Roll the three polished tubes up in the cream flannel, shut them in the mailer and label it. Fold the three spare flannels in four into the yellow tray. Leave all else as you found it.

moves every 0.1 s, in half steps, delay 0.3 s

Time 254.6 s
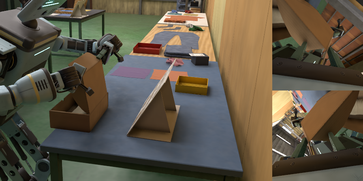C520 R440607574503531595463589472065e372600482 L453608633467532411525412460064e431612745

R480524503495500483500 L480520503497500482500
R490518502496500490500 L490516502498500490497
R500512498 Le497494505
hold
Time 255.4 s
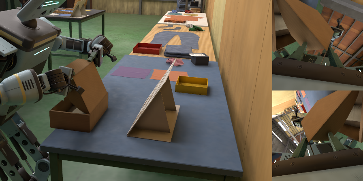C520 R433611575509533594481593469063e364598481 L446612634473533410507407464062e426612750

hold
R490514500498498500500 L490512502500502502500
R476520502500494498500 L477518506500506500500
R470522503500492498500 L473522506500508498500
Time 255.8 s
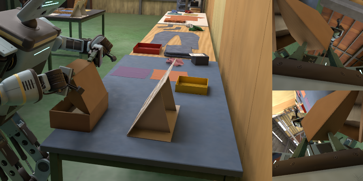C520 R433611575509533594481593469063e364598481 L445612634474533409506407464062e426612750

R472524503498492498500 L473522506500508498500
R474524502498490498500 L475522506500510498500
R474526502499490496500 L475524506499512496500
R476528502499488496500 L477526506499512496500
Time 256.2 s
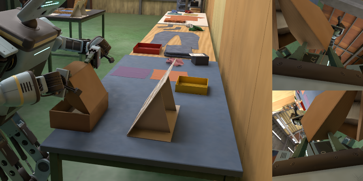C520 R427614576504532595484594469062e361597480 L440615636470533410503406465062e422614752

R478528502500488498500 L478526504499512496500
R488518500 L488516502
R498508498500498500500
hold
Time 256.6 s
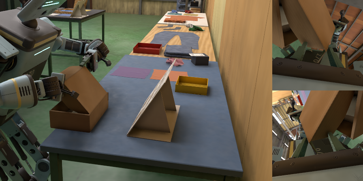C520 R422619577497533594490594467062e360598480 L434620637463533413497406466061e421616752

hold
hold
hold
hold
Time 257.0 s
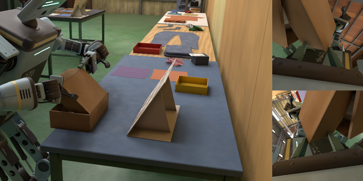C520 R421621577496532595491594467062e360598480 L433622637462533414496406465061e421616752

L501502496
hold
L500500498
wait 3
L502500500
R506502499 L504500497 B498500500
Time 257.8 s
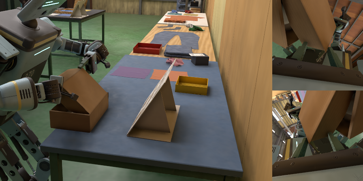C520 R421621577496532594491594467062e360598480 L433622637462533414496406465061e421616752

R510502498 L508500497 B496500500
R512502496 L510500496 B495500500
R513502496 L513500496 B494500500
R517502495 L517500495e511498492 B492500500
R521502494 L519500495 B490501500
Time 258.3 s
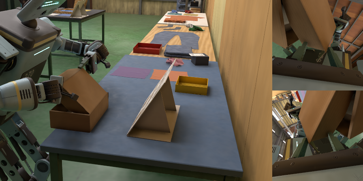C520 R421621577495532595491594467062e360599481 L434622637462534414496406465061e420617752

R524502496e521504503 L519500495 B489501500
R526502496498500500500 L521500494 B488500500
R528502496 L527500494 B487500500
R530502495 L529500493 B486500500
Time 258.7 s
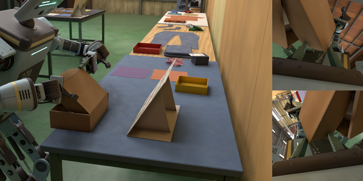C520 R421621577496532595491594467062e359600482 L434622637462533414496406465061e418617751

R532502495 L529500493 B486501500
R533502493 L529500493 B485501500
R536502494 L531500493 B484500499
R534502495 L531500491 B484500499
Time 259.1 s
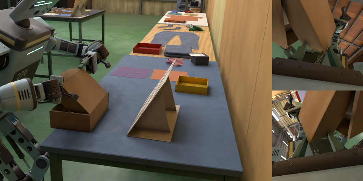C520 R421621577495533594491594467062e358602483 L434622637462533414496406465061e416618749

R533502493 L531500491e519498483 B484501500
R533502493 L533500493 B484501500
R534502494 L532500495 B484500500
R532500495e523500506 L529500493 B485500500
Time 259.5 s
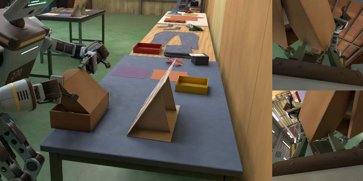C520 R421621577496533594491594467062e356605487 L434622637461533414496406465061e413619746

R532502495 L529500491 B485500500
R530502495 L529500491 B486501500
R528502495 L525500494 B487501500
R526502498 L523500494 B488500500
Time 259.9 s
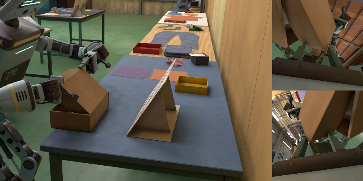C520 R421621577495533594491594467062e354606490 L434622637462533414496406465061e409620743

R524502498 L521500494 B489500500
R520502497 L519500495 B490500500
R516502497 L517500495 B492500500
R514502498 L513500496 B494500500
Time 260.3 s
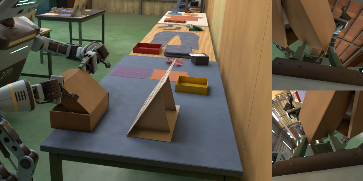C520 R421621577495533594491594467062e353608493 L434622637461533414496406465061e406620741

R512502498 L512500496 B495500499
R508502499 L508502497 B496500499
R504502499 L504502497
hold
